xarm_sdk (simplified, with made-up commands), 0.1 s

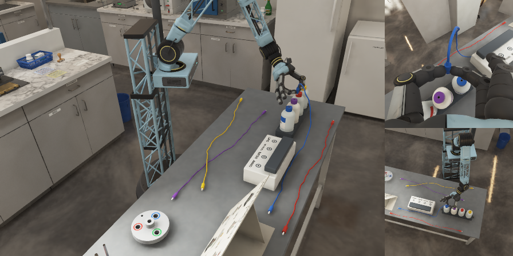R 754 -189 257, 53 -64 -56, -83 -54 -16, 7, tips 0 -18 158, 30 93 177, 0 12 161, -30 93 177. Base. Camera 534 -1726 1039, -18 82 -55, 98 18 -6
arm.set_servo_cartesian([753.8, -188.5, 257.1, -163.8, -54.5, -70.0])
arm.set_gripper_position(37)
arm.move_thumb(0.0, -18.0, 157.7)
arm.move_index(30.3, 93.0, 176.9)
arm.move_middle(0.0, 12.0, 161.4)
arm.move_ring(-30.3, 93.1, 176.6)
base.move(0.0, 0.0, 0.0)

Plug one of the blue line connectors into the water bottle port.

arm.set_servo_cartesian([736.6, -199.9, 252.5, -170.4, -60.8, -59.0])
arm.set_gripper_position(0)
arm.move_thumb(0.0, 4.5, 142.2)
arm.move_index(30.3, 93.9, 176.9)
arm.move_middle(0.0, -24.5, 130.4)
arm.move_ring(-30.3, 93.9, 176.6)
